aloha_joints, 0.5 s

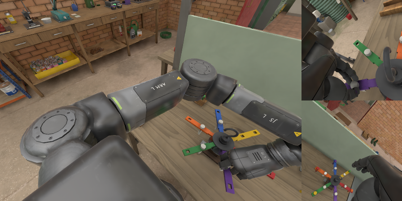R joints 118 53 -61 98 -93 112 -137, 416 -287 510, 0 0 -100, 100 0 0, 96, tips 15 -12 123, 21 106 124, 4 106 125, -13 107 122, -28 104 102. L joints 88 -7 -97 77 -65 110 46, 321 -51 127, -1 0 -100, 76 -66 -1, 10, tips 15 -34 124, 24 -59 125, 6 -60 125, -10 -43 56, -22 -42 51. Torso joints 321. Base. Head 45 48. Camera 59 54 589, 45 47 -75, 71 -71 -2
[1.532, -0.114, -1.687, 1.343, -1.143, 1.923, 0.802, 0.11, 0.015, -0.034, 0.124, 0.024, -0.059, 0.125, 0.006, -0.060, 0.125, -0.010, -0.043, 0.056, -0.022, -0.042, 0.051, 2.064, 0.930, -1.062, 1.713, -1.632, 1.949, -2.399, 1.00, 0.015, -0.012, 0.123, 0.021, 0.106, 0.124, 0.004, 0.106, 0.125, -0.013, 0.107, 0.122, -0.028, 0.104, 0.102, 0.321, 0.000, 0.000, 0.000, 0.786, 0.839]

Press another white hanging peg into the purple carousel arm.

[1.524, -0.119, -1.692, 1.345, -1.148, 1.915, 0.807, 0.00, 0.015, -0.040, 0.122, 0.023, -0.056, 0.124, 0.006, -0.058, 0.124, -0.010, -0.042, 0.056, -0.021, -0.041, 0.051, 2.063, 0.932, -1.062, 1.715, -1.631, 1.948, -2.399, 1.00, 0.015, -0.012, 0.123, 0.021, 0.106, 0.124, 0.004, 0.106, 0.125, -0.013, 0.107, 0.122, -0.028, 0.104, 0.102, 0.321, 0.000, 0.000, 0.000, 0.784, 0.838]
